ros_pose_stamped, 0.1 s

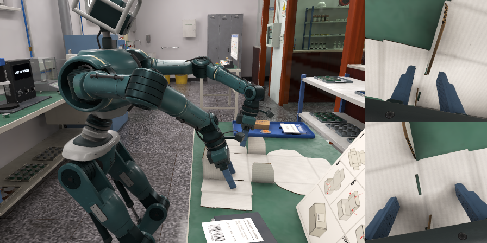R 511 -168 18, 41 2 -91, 3 -100 0, 87. L 550 76 54, -17 -1 -99, 3 -100 1, 34. Base. Camera 509 -1020 478, -18 94 -30, 98 18 -2
right_pose: {position: {x: 0.5106, y: -0.1681, z: 0.0177}, orientation: {x: -0.977, y: -0.016, z: -0.211, w: 0.005}}
right_gripper: {position: 0.0874}
left_pose: {position: {x: 0.5496, y: 0.0759, z: 0.0537}, orientation: {x: 0.996, y: 0.013, z: -0.086, w: 0.005}}
left_gripper: {position: 0.0343}
base: {forward: 0.0000, left: 0.0000, turn_left: 0.000}

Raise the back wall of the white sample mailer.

right_pose: {position: {x: 0.5064, y: -0.1698, z: 0.0009}, orientation: {x: -0.976, y: -0.020, z: -0.215, w: 0.008}}
right_gripper: {position: 0.0873}
left_pose: {position: {x: 0.5947, y: 0.0761, z: 0.0545}, orientation: {x: 1.000, y: 0.013, z: -0.025, w: 0.004}}
base: {forward: 0.0002, left: 0.0000, turn_left: 0.000}
